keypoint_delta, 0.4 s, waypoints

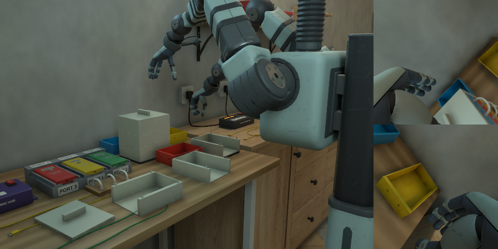R 50 274 1385, 1 100 0, -76 1 65, 26, tips 13 21 104, 18 59 105, 3 59 105, -10 59 102. L -80 109 1233, 0 100 0, 75 0 -66, 81, tips 13 10 103, 18 -89 104, 3 -89 105, -11 -90 102. Base. Camera 399, 0 23 97, 100 0 0

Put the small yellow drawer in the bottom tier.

R415559497504501496497501502t500499500i500500500m500500500r500500500 L499500499501499500501499500 B500500500
